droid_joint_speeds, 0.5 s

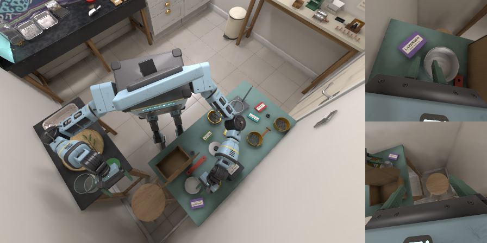R joints 76 73 -46 131 -108 71 31, 469 -284 270, 58 27 -77, 41 -91 0, 110. L joints 71 34 -60 84 -104 56 -26, 591 118 63, 30 -57 -77, -89 -47 0, 30. Torso joints 469. Base. Camera 552 41 1168, -36 7 -93, 24 97 -2

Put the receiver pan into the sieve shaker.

[0.00, 0.00, 0.00, 0.00, 0.00, 0.00, 0.00, 0.00, -0.04, -0.14, -0.04, -0.20, -0.03, -0.10, -0.10, 0.73, 0.000, 0.000, 0.000, 0.000]
